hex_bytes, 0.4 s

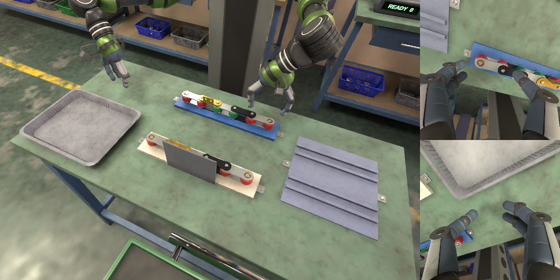R -296 478 640, 0 100 0, -71 0 71, 44, tips 0 -31 145, 12 30 147, -12 30 147. L 187 478 517, 0 100 0, -98 -1 21, 81, tips 0 50 146, 12 -49 147, -12 -49 147. Base. Camera 1439, 2 78 62, 100 -2 0

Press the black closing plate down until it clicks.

8067FF803800800800A788008008008008008008008008009DF47C6C38057FC5415CD800800800800800800800800800800800800
